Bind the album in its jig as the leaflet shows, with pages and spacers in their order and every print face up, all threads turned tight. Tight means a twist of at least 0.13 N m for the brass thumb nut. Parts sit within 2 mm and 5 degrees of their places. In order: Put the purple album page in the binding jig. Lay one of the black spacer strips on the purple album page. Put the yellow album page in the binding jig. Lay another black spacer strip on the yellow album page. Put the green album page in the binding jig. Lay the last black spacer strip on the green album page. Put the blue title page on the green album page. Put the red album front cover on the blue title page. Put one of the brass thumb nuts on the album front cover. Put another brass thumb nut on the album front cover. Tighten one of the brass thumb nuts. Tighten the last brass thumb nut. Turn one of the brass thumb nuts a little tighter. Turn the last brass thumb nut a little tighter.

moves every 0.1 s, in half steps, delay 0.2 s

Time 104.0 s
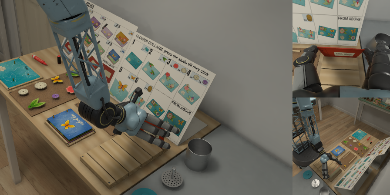C536 R517683468558557558570500429144t500415676i530609669m500582679r470608670e444534409

R500460500t500512503m500481503r500493504
R495438503497500503500t500513503m500481503r500495503
R485430508493500508500i500499501r500494503
R458444524481500519500r500496502
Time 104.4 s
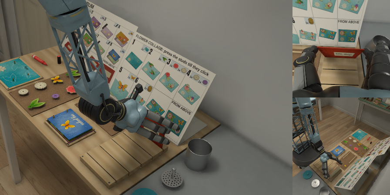C536 R518678468559557557570500429142t500415676i530609670m500580679r470600674e443531409

R429466542469500530500r500498501e429422536
R413480553463500536500r500498500e429436544
R413488553462500538500e445454532
R417492546462500538500
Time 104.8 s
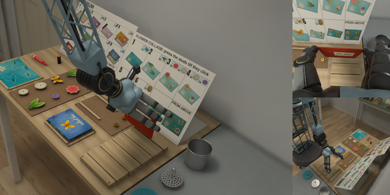C536 R505668475546576546570500429142t500415676i530608670m500581679r470596676e430513412

R419494547462500538500
R417496548460500537500
R418504544460500539500e489524539
R420514537459498541500e497542547
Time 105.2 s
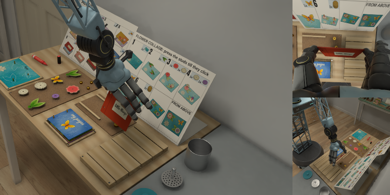C536 R488668484525594524570500428142t500416676i530608670m500581679r470595676e424509417

R426530526458500543500e510568554
R431542517456500542500e517590558
R434552508455500542500e522612562
R437554506455500542500e510626573
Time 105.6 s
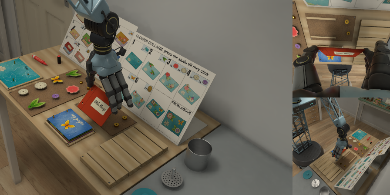C536 R473673489498600496569499428142t500416676i530608670m500581679r470595676e425521427

R441554506458500539500e498632577
R443552506460500537500e488638574
R450546505464500532500
R460538501470500526500
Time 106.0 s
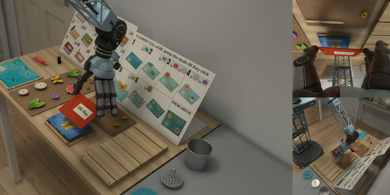C536 R460683490472591469570497428142t500416676i530608670m500581679r470595676e425545441

R470528501479500520500
R481518500487500513500
R489510501494500506500
hold
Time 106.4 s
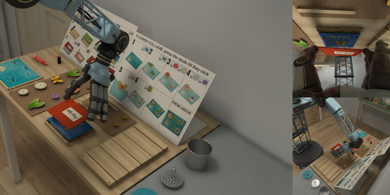C536 R453688490460580455570496429142t500416676i530608670m500581679r470595676e424564447

R498502499
hold
hold
hold
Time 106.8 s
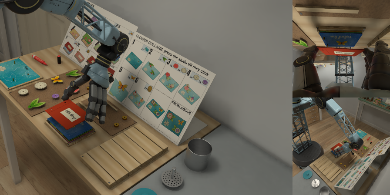C536 R453689490459579454570496429142t500416676i530608670m500581679r470595676e424565447

hold
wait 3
R504524501499502508500
R508546503499504515500
R508554501498502514500
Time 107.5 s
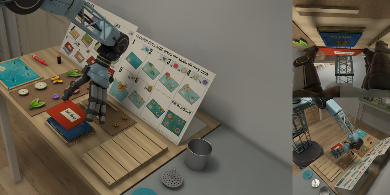C536 R453689490459579455570496429142t500416676i530608670m500581679r470595676e425568447

R506538502499502508500
R499524502
R500518500499500502500
R500516500
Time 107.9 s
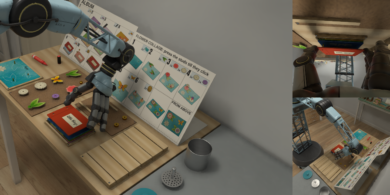C536 R454697490452575455569500428142t500416676i530608670m500581679r470595676e426581447

R498516499500500500500
hold
R500502500
hold
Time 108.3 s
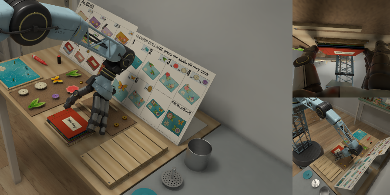C536 R454701490452575455569501428142t500416676i530608670m500581679r470595676e426586447

R500500500
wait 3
Rt500506501m500490502
Rt500499500m500500501
Rm500501500
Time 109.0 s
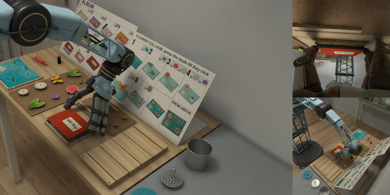C536 R454701490452575455569501428142t500415676i530608670m500581679r470595676e426586447

hold
Rt500500501m500500501
Rt500499500i500501499m500501500r500502499
Rt500496500m500504500
hold
